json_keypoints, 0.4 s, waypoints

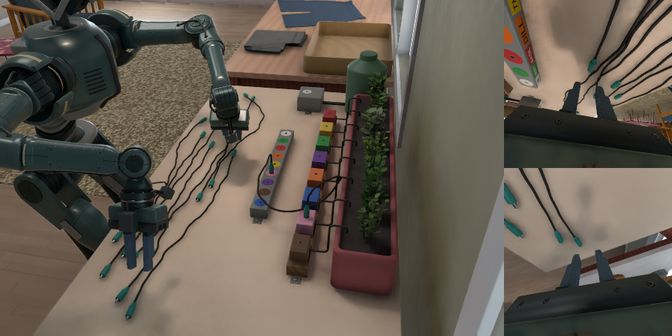R 449 -534 108, 8 -42 -90, 99 -8 12, 28. L 481 72 76, -7 53 -85, -99 -13 0, 28. Base. Camera 846 -1152 780, -21 81 -54, 97 23 -3
{"right": {"points": [440.2, -483.9, 216.4, 425.6, -532.3, 105.0, 472.8, -536.3, 110.8]}, "left": {"points": [490.3, 8.7, 177.7, 457.4, 68.6, 76.2, 505.2, 75.0, 76.0]}, "base": [0.0, 0.0, 0.000]}

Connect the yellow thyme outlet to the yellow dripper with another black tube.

{"right": {"points": [422.8, -503.6, 172.3, 402.8, -569.4, 71.1, 450.4, -567.2, 71.5]}, "left": {"points": [489.8, 7.2, 176.5, 456.9, 69.0, 76.1, 504.8, 75.2, 75.8]}, "base": [-0.1, 0.1, 0.000]}
